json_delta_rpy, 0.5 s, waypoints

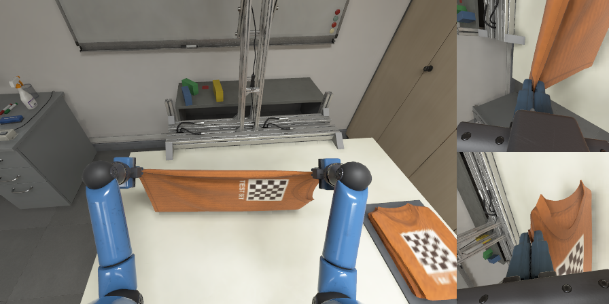R 594 -314 305, 67 0 -74, -74 0 -67, 6. L 601 322 305, 67 0 -74, -74 0 -67, 5. Base. Head 0 45. Camera 112 0 892, 71 0 -71, 0 -100 0

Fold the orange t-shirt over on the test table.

{"right": {"position": {"x": -43.4, "y": -0.6, "z": -41.7}, "rotation": {"roll": -0.1, "pitch": 0.0, "yaw": -0.1}, "grip": 0.08}, "left": {"position": {"x": -43.0, "y": 0.1, "z": -42.0}, "rotation": {"roll": 0.1, "pitch": 0.0, "yaw": 0.0}, "grip": 0.07}, "base": {"forward": 0.0, "left": 0.1, "turn_left": 0.0}}
